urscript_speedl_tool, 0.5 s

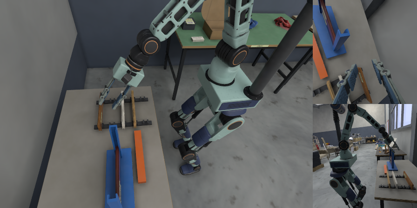R -148 534 457, -52 82 -24, -84 -54 -7, 44. Base. Camera 838, 6 76 65, 100 -7 0

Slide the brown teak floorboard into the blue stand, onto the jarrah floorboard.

speedl(in_tool([-0.219, -0.064, 0.163, -0.03, -0.18, -0.06]), a=5)
rq_move(173)
set_base([0.000, 0.000, 0.000])
